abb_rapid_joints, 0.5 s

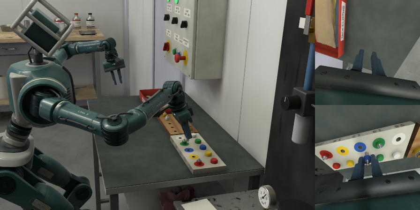R joints 78 45 -66 85 68 -90 36, 591 -274 83, 34 -1 -94, -1 100 -1, 18. L joints 118 76 -100 119 -84 93 -46, 402 333 143, 21 0 -98, -98 0 -21, 20. Torso joints 246. Base. Camera 138 -1499 679, 24 91 -34, 97 -25 1
T_ROB_R: MoveAbsJ [78.5,44.8,-65.6,85.5,68.2,-89.8,35.6], vmax, fine, tool0;
T_ROB_R: g_MoveTo 18.0;
T_ROB_L: MoveAbsJ [117.9,75.7,-100.2,119.5,-84.3,92.8,-46.4], vmax, fine, tool0;
T_ROB_L: g_MoveTo 20.3;
Set_torso [245.9];
Set_base [0.0,0.0,0.0];

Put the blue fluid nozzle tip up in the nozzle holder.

T_ROB_R: MoveAbsJ [75.3,47.2,-65.6,85.5,67.4,-86.4,33.7], vmax, fine, tool0;
T_ROB_R: g_MoveTo 15.0;
Set_base [-0.1,0.3,0.0];
